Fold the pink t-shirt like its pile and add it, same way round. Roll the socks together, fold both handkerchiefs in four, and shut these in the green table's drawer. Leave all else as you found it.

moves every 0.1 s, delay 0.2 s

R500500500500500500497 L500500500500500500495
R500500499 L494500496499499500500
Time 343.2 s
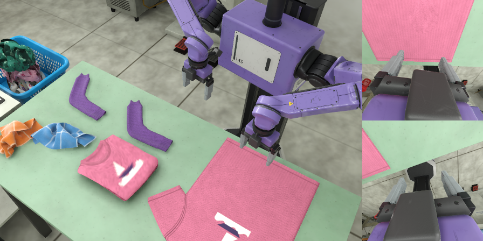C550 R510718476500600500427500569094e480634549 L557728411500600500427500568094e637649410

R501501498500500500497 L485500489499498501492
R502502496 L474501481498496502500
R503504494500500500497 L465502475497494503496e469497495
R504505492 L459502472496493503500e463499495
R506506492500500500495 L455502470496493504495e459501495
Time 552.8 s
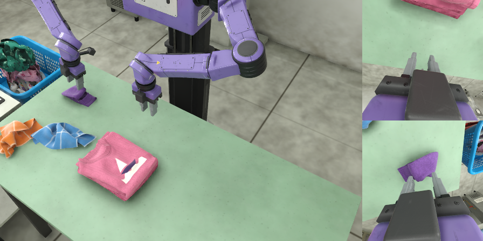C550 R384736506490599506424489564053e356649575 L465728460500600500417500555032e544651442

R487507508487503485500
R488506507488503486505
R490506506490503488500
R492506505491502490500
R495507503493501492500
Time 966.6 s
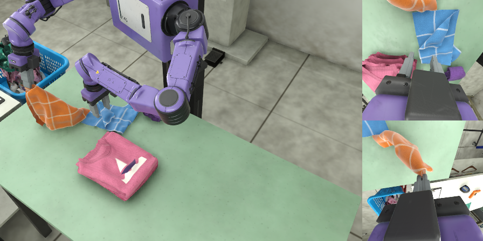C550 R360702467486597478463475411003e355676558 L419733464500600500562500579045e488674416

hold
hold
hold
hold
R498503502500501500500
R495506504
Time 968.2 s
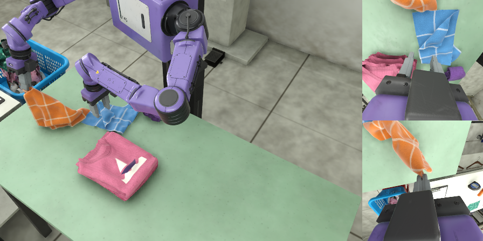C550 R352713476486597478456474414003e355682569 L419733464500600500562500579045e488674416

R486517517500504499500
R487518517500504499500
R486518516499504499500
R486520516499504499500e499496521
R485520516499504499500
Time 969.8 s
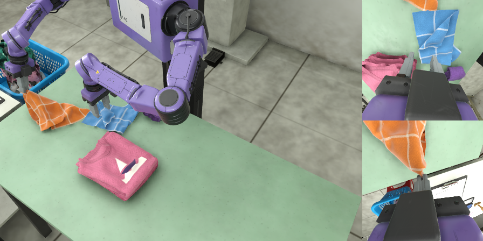C550 R338731491486597478444474421003e356684587 L419733464500600500562500579045e488674416

R500500508500502500500 L475503499500506500500
R500500510500502499500 L469504499500507500500e477507509
R500500512500502499500 L465505499500508500500e474508511
R500500513500503499500 L462506499500509500500e471509514
R500500513500503499500 L459506499500509501500e470507515
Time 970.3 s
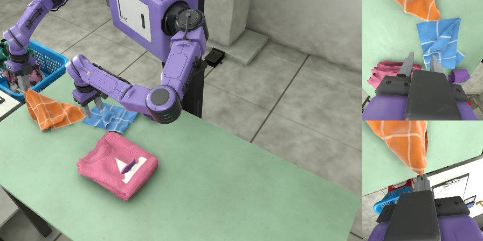C550 R338731495486597478442474422003e356683590 L409734464501600501569499573045e480676419

R500500514499503499500 L457506499500510501500e470507517
R500500514499503499500 L458506499500510501500e469506519
R500500514500503499500 L459505499499510501500e470505520
R500500513500503499500e500492512 L461505499499509501500e472504521
R501500511e500490511 L465505499499508501500e475504520
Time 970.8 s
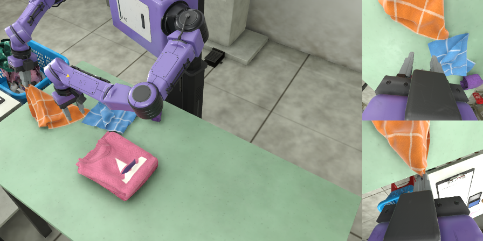C550 R338731501486597478438474425003e357681596 L390737464501600501579499562045e466678427

R500500510500502500500 L470504499500507501500
R500500507 L476503500500506501500
R500499505500501500500 L485502500
hold
hold
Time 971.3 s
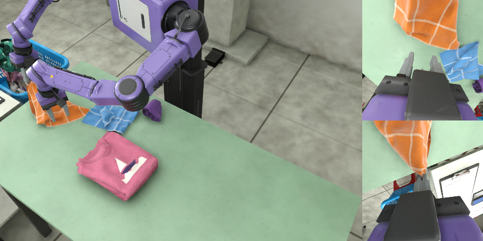C550 R338731505486597479437475427003e357678600 L377739464501600500585499553045e456679435

hold
R500500500 L496504501500503500500
L492508504500506500500
L488512506500509500500
L486514507500511500500
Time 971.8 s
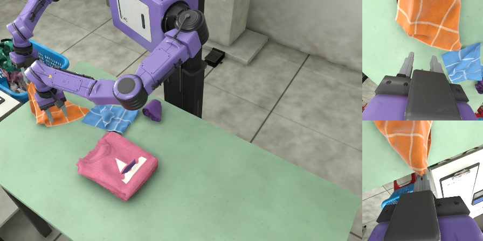C550 R338731505486597479436475427003e357678600 L376740464500600500587500550045e455680437

L485516507500511500500
L486516507500511500500e489509519
L488516507500509500500
L491515505500507500500
L494513503500504501500
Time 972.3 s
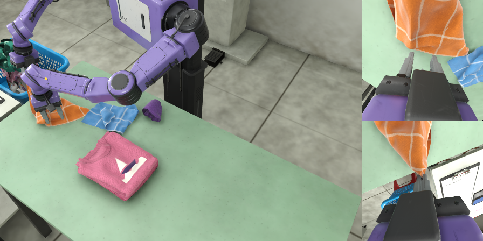C550 R338731505486597479436475427003e357678600 L370747467501600500594499535045e449683445

L498512502500502501500
L500511500
L500510500
L500509500
L500509500
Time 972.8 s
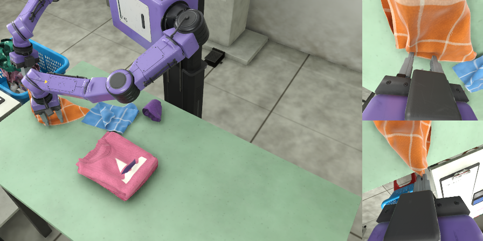C550 R338731505486597479436475427003e357678600 L368753468501600500595499532045e448684448

L500507500
L500505500500500500497
hold
hold
hold
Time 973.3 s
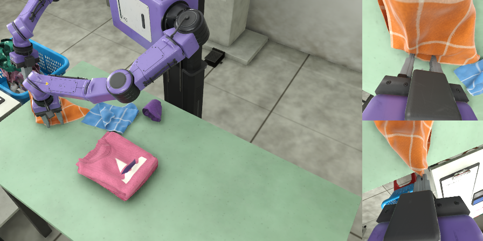C550 R338731505486597479436474427003e357678600 L368755468500600500595500532042e448685449

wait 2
L502504500500500499496
L503504500500500499490
L504504501500500499490
L504504501500500499496
L505504501
